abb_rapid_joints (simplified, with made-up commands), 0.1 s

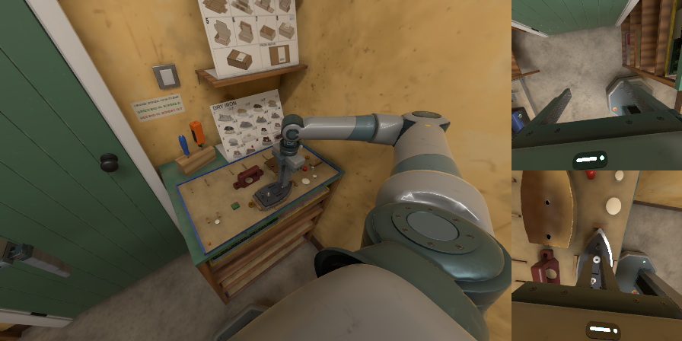R joints 71 75 -81 123 81 -85 -41, 457 -416 77, 0 0 -100, -100 2 0, 17. L joints 74 63 -71 122 87 -98 57, 496 344 142, 0 0 -100, 0 -100 0, 128. Torso joints 733. Base. Head -34 44. Camera 122 -46 621, 59 -40 -70, -56 -83 0
T_ROB_R: MoveAbsJ [71.5,75.0,-80.5,123.2,81.4,-85.4,-40.9], v10, fine, tool0;
T_ROB_R: g_MoveTo 17.0;
T_ROB_L: MoveAbsJ [74.3,63.2,-71.0,121.9,86.6,-97.8,57.3], v10, fine, tool0;
T_ROB_L: g_MoveTo 128.0;
Set_torso [732.8];
Set_base [0.0,0.0,0.0];
Set_head [-34.2,44.3];

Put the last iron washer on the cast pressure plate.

T_ROB_R: MoveAbsJ [71.0,74.9,-80.7,123.0,80.9,-84.9,-40.9], v40, fine, tool0;
T_ROB_R: g_MoveTo 14.0;
Set_base [-0.1,0.0,0.0];
